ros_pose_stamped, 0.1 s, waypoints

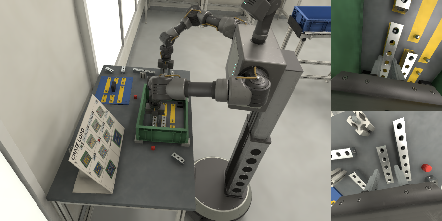R 510 -423 54, 0 0 -100, -100 -5 0, 41. L 506 38 32, 0 0 -100, -100 -9 0, 25. Base. Camera 345 1063 1096, 7 -73 -68, -99 -14 5
right_pose: {position: {x: 0.5095, y: -0.4230, z: 0.0541}, orientation: {x: 0.725, y: -0.689, z: -0.001, w: 0.000}}
right_gripper: {position: 0.0413}
left_pose: {position: {x: 0.5059, y: 0.0378, z: 0.0318}, orientation: {x: -0.738, y: 0.675, z: 0.000, w: 0.001}}
left_gripper: {position: 0.0246}
base: {forward: 0.0000, left: 0.0000, turn_left: 0.000}

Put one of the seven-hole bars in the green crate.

right_pose: {position: {x: 0.5098, y: -0.4232, z: 0.0488}, orientation: {x: 0.725, y: -0.689, z: -0.001, w: 0.000}}
left_pose: {position: {x: 0.5058, y: 0.0378, z: 0.0325}, orientation: {x: -0.738, y: 0.675, z: 0.000, w: 0.001}}
left_gripper: {position: 0.0396}
base: {forward: 0.0000, left: 0.0000, turn_left: -0.001}
